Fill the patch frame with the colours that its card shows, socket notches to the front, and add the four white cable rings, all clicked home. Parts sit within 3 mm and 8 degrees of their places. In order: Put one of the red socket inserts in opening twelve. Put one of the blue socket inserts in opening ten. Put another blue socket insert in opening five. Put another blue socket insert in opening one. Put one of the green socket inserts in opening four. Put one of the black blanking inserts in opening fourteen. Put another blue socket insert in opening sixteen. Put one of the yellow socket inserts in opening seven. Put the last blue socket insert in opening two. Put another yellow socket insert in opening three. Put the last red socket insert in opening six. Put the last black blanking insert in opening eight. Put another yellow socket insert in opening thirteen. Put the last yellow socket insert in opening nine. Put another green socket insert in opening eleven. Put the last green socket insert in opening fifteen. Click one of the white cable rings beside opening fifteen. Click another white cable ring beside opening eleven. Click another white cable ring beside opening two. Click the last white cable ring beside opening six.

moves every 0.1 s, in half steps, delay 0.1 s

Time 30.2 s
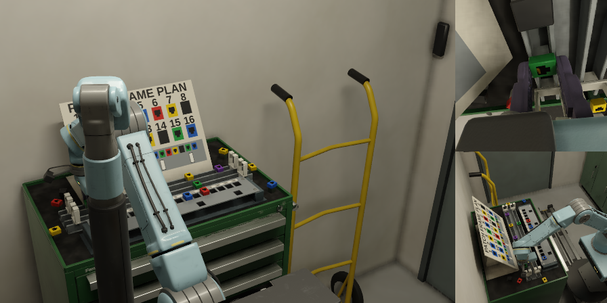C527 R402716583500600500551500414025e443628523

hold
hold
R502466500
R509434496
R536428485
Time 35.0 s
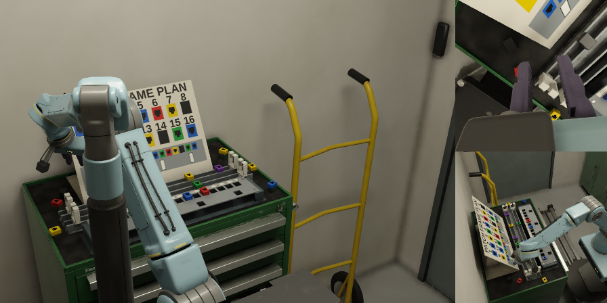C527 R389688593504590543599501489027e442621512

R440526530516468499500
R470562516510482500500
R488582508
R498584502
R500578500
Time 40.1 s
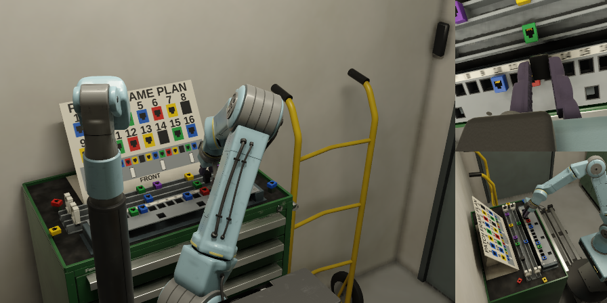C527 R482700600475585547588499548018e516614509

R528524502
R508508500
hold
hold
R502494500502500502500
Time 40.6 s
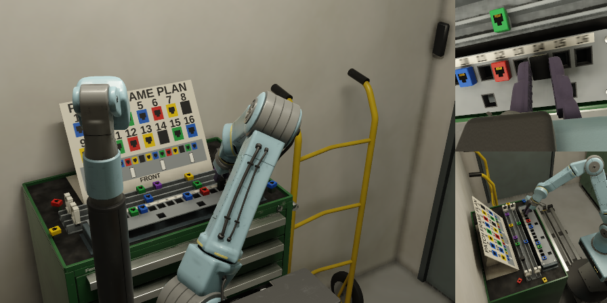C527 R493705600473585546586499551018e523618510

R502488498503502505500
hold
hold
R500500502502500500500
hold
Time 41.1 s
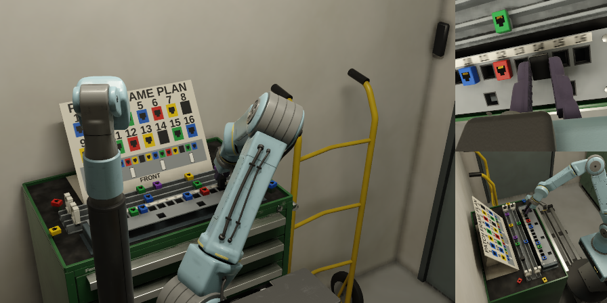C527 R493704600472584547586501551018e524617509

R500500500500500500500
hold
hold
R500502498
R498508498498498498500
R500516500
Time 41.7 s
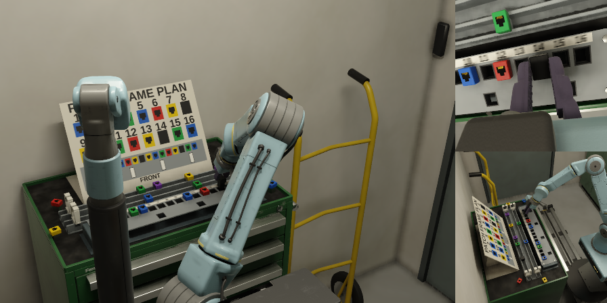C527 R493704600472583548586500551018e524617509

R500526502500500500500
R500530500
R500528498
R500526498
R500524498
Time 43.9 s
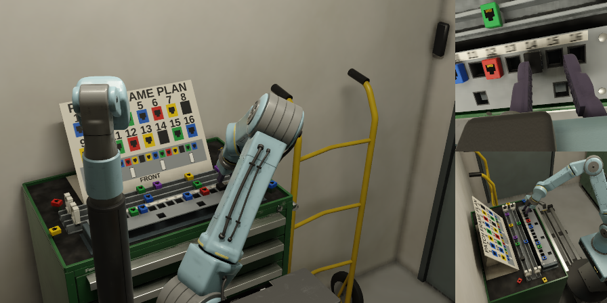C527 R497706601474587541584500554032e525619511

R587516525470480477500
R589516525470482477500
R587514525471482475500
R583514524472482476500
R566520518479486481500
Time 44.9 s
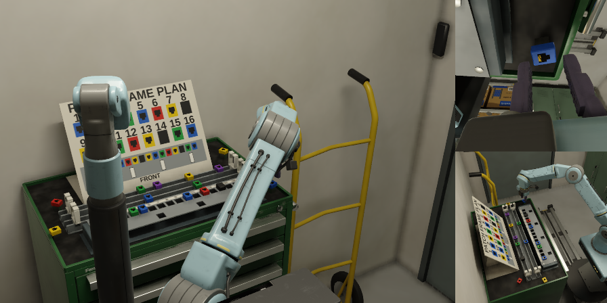C527 R531713611499600500567501574032e526638532

hold
hold
R502510500498500498500
R502520500
R502522500500502498500
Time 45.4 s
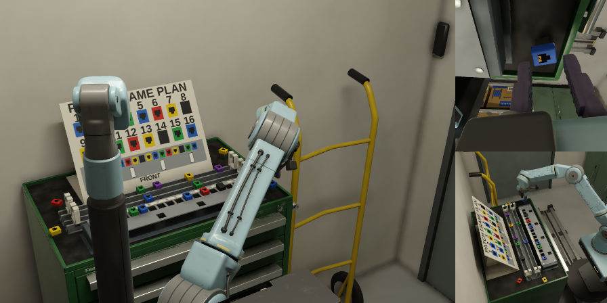C527 R531714611500600500567500574032e526638533

R502518500e510510502
R502510500500500500500
hold
hold
R498500500500500500467
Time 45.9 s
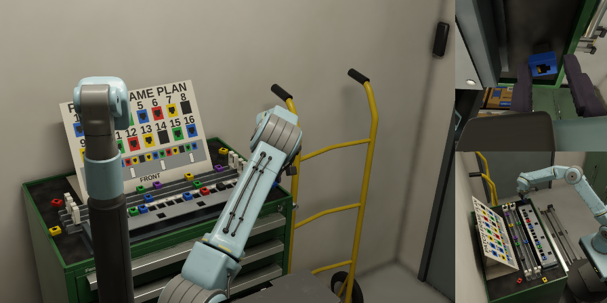C527 R531718611500600500567500574032e527640533

hold
hold
hold
hold
hold
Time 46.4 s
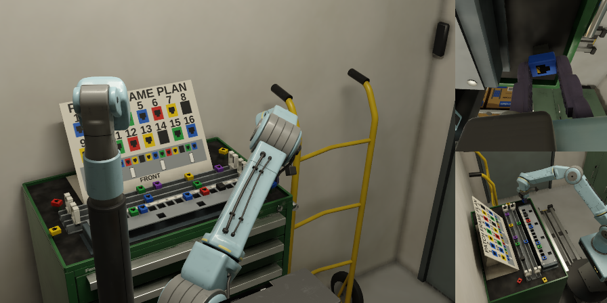C527 R531718611500600500567500574025e527640533

hold
hold
R498464502500504500500
R494432501500512500500
R484436499500534500500
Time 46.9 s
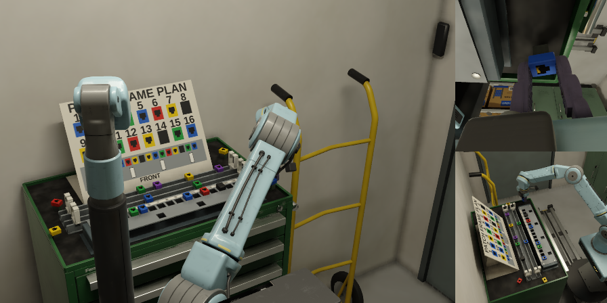C527 R531712611500600500569500572024e526639533

R473460500500556500500
R467480501500566500500
R465492499500570500500
R467498499500572500500
R467500501500572500500
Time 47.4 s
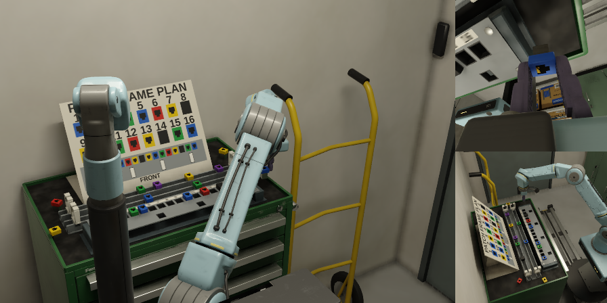C527 R523704611500600500597500524024e518633532

R465500501500572500500e475492503
R465498499500570500500e477492501
R467498499498572500500
R465498499498572500500
R465500501500572500500
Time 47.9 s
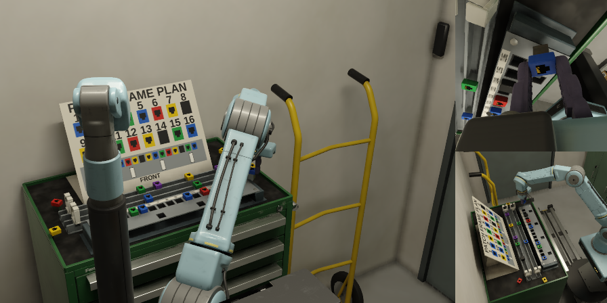C527 R514704611500600500593500462024e510630532

R467500499500570500500
R473508500500560500500
R480514500500548500500
R488512499500528500500
hold
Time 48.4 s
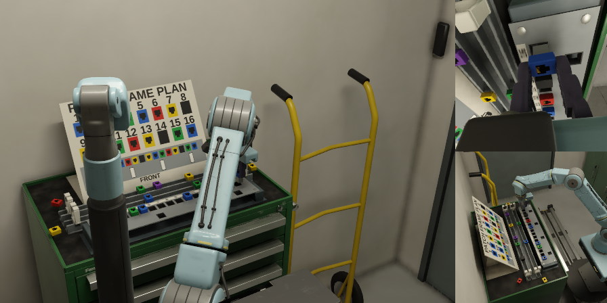C527 R506706611500600499554499416024e502628533

hold
hold
R498502500
R496506499502500500500
R496516499
R498524500
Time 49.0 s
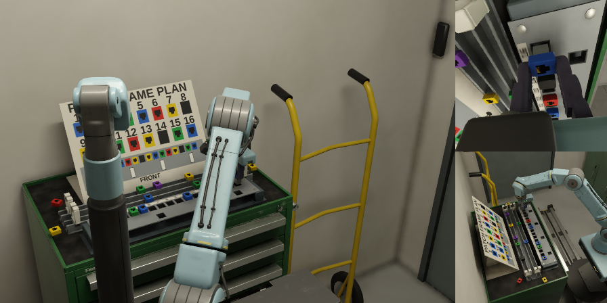C527 R505707611500600500551500414024e502628533

R500530500
R500530500
R502528500
R500524500
R502510500
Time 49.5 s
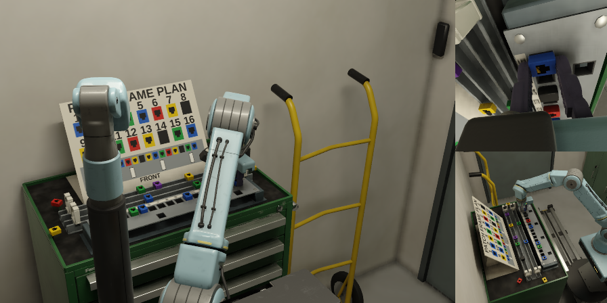C527 R505713610500600500551500414024e502630535

R502496500
R502494500
Re509498498
hold
R500494500500500500500
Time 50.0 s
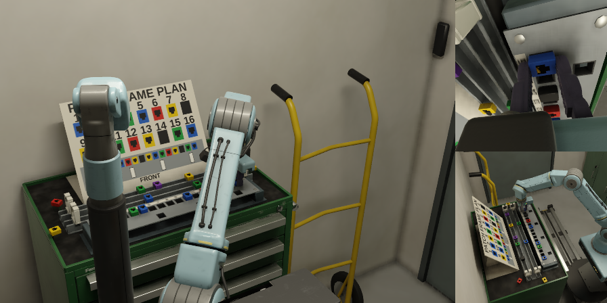C527 R505713610500600500551500414024e503630534

R500494500500500500510
R500494500500500500508
hold
hold
hold
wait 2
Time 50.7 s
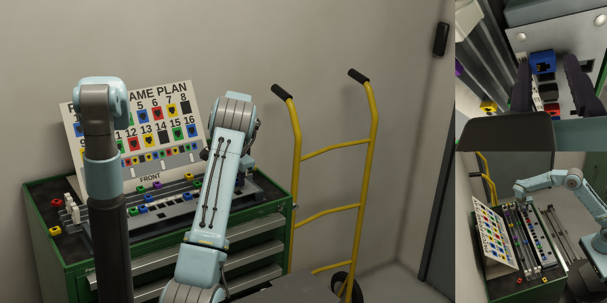C527 R505712611500600501551501414033e503629534

hold
R500490502
R495480505
R471474512
R442476520
R418492530
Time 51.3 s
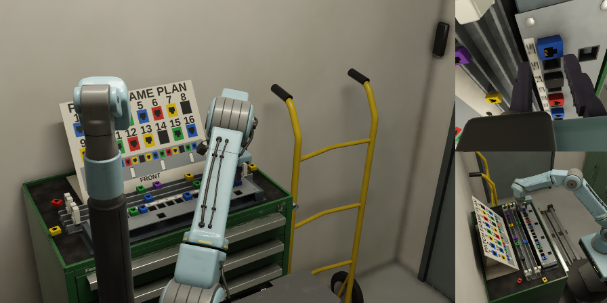C527 R501707613500600500551500414033e501629534

R407506535498500500500
R400512538
R401512534
R418516530
R438520524500498500500
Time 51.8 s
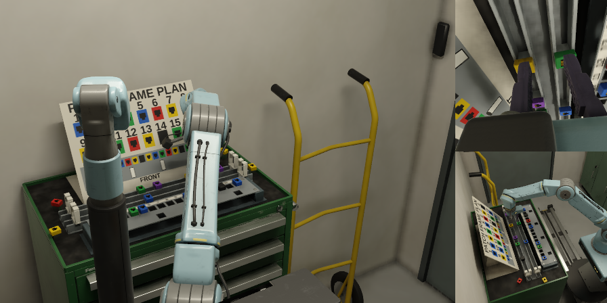C527 R475709621500600499551499414033e488636542

R466514513
hold
R500500500500500502500
hold
hold
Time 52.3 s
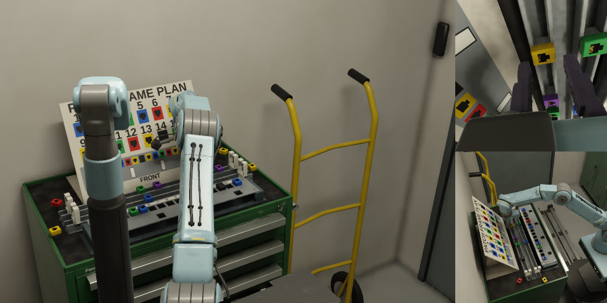C527 R468711624500600499552499415033e483641546

R500512498502502498500
R500522498
R500522498
R502520498
hold
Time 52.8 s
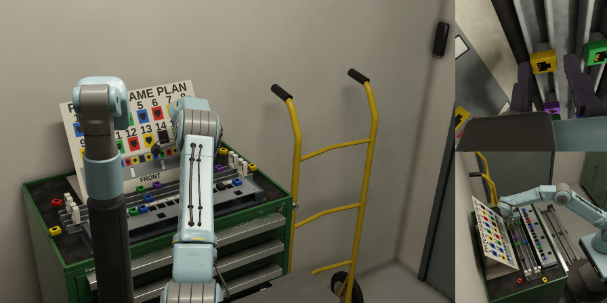C527 R468716624500600500551500414033e483641546

R500504500
hold
R500500500500500500467
hold
hold
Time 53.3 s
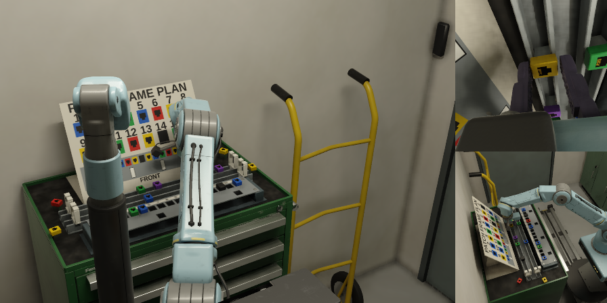C527 R469716623500600500551500414026e483642546

hold
hold
hold
hold
hold
R498466498
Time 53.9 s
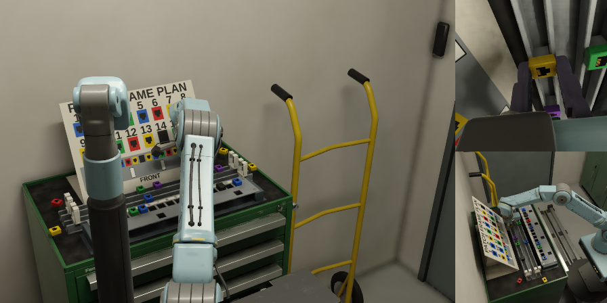C527 R469716624500600500551500414024e483641546

R497432493
R488426469e499454465
R480442442e503436447
R472468420
R466490409
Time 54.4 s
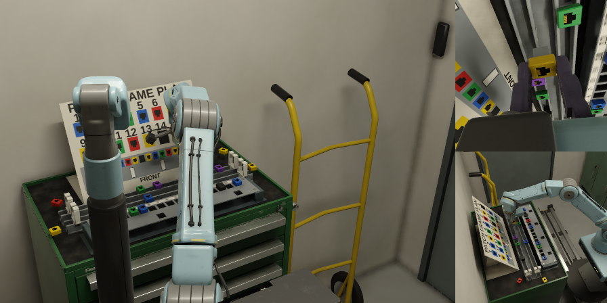C527 R465702615500600500551500414024e483632539

R465504405
R467504405
R467502405
R468506409
R474518429
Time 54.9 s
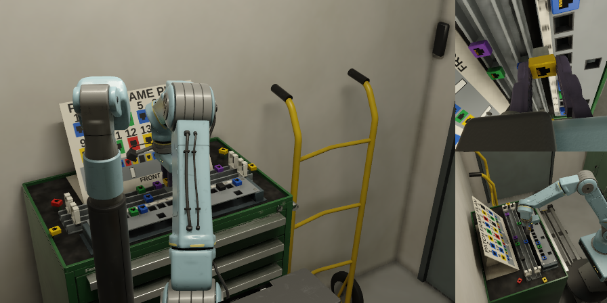C527 R456702588500600500551500414024e480615520

R483526454
R492520478
hold
hold
hold
R500502502500500498500
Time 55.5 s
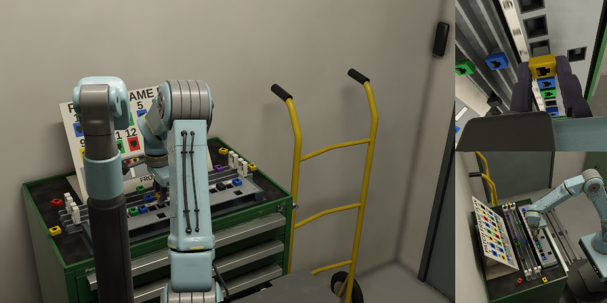C527 R453706579500600500551500414024e479612514

R500508502
R498518502
R500526500
R500528500
R500530502
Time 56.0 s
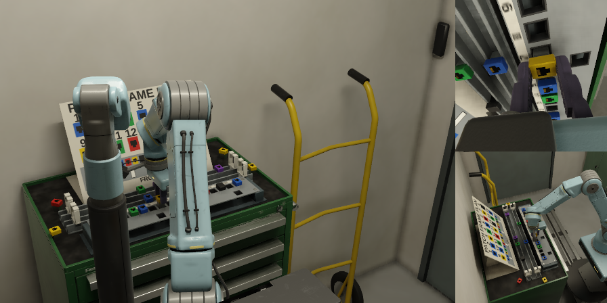C527 R453710579501600500551500414024e478613516

R500528502e506510518
R500524502e507510514
R500510502
R500496502
R500494502
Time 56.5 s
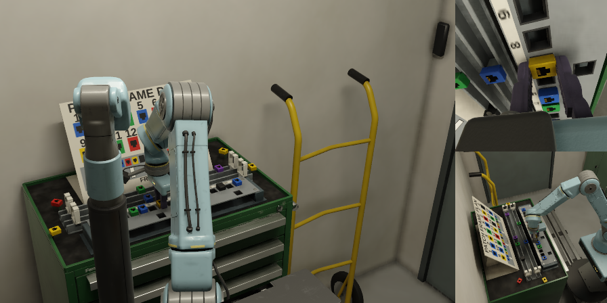C527 R453713579501600500551499414024e479614518

hold
hold
R500494502500500500510
R500494502500500500508
hold
hold
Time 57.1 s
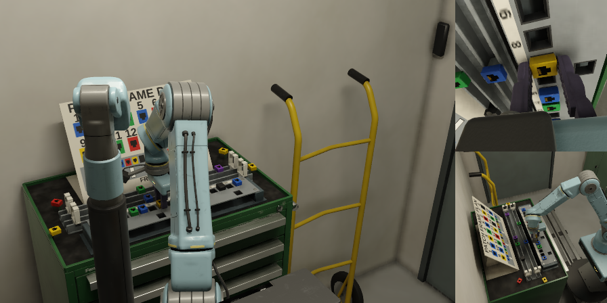C527 R453713579500600500551500414027e479614518

hold
hold
R498488502
R494478507
R484476517
R473482531
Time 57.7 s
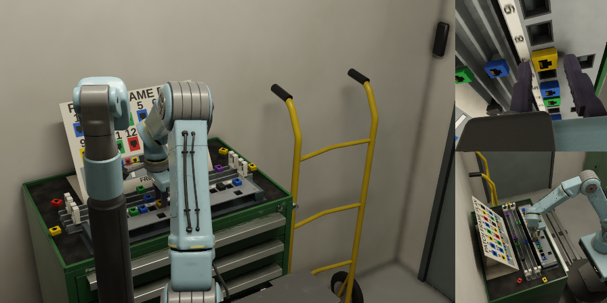C527 R453710580501600500551500414033e479613517

R460492545
R456502552502500500500
R465518542
R481530523
R492520509
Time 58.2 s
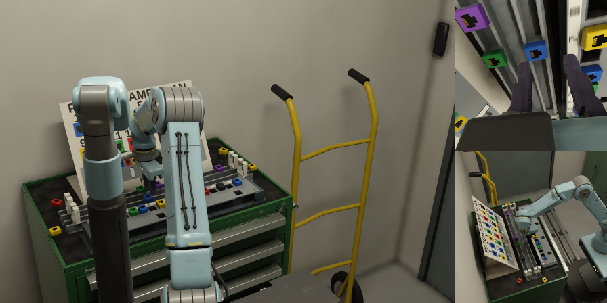C527 R443709591501600500551500414033e473619525

hold
hold
hold
R500502500
R500506500
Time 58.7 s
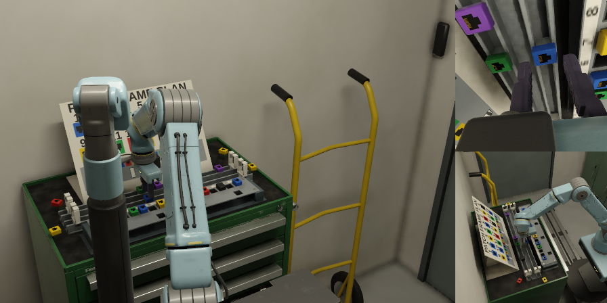C527 R442711592501600501551500414033e473621527

R500516498
R500522498500498502500
R500522498
R500514498
hold
